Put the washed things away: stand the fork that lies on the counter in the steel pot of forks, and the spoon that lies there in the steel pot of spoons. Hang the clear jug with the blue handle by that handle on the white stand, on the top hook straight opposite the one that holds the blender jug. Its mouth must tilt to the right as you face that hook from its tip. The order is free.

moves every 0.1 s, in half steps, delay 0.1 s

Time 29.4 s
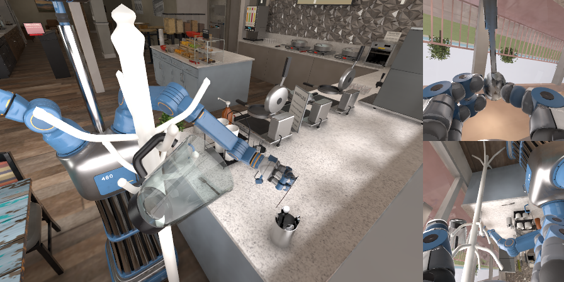C534 R356545339547587516467500595115t500428616i515570617m485570617e288536382 L572624372582516445553518583018t500520608i515479610m485479610e465572416

L510526486506498473500
L503570497503498489500
L501572502501498496500
L501552502
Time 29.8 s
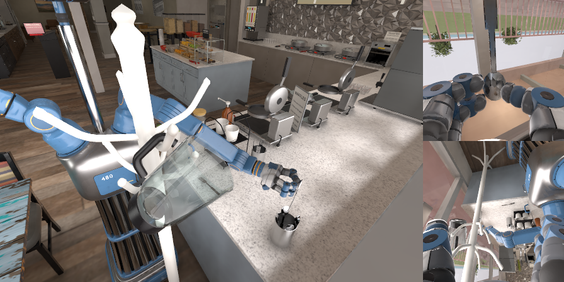C534 R356545339547587517467500595115t500428616i515570617m485570617e288536382 L574630368584501446554501584018t500521608i515479610m485479610e465589412

L499526503
hold
Lt500490493i500507496m500506497
hold
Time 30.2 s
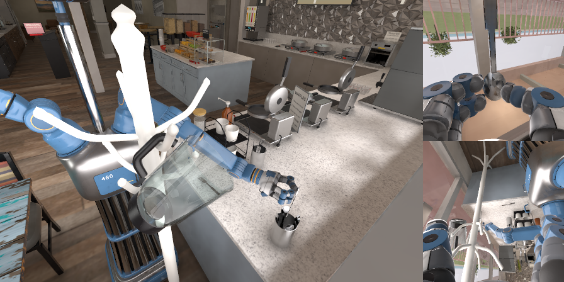C534 R356545339547587517467500595115t500428616i515570617m485570617e288536382 L574635369584501446554500584018t500521608i515479610m485479610e465592413

L500502500
L501508502
L499516503
L497528503
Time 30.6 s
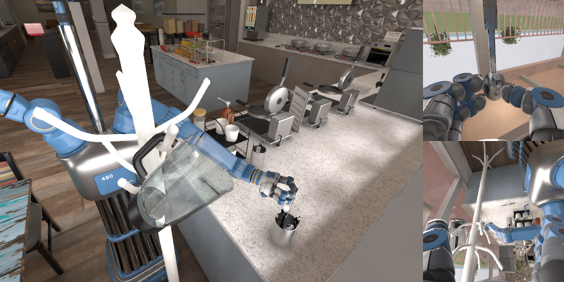C534 R356545339547587517467500595115t500428616i515570617m485570617e288536382 L574637369584501446554501584018t500520608i515479610m485479610e466593413

L497540505
L499552503
L501556502
L501558502
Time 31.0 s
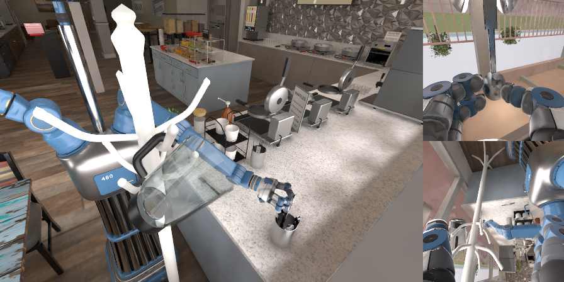C534 R356545339547587517467500595115t500428616i515570617m485570617e288536382 L574648369584501446554501584018t500520608i515479610m485479610e467603415

L498558501
L498556501
L498554501
L499542503
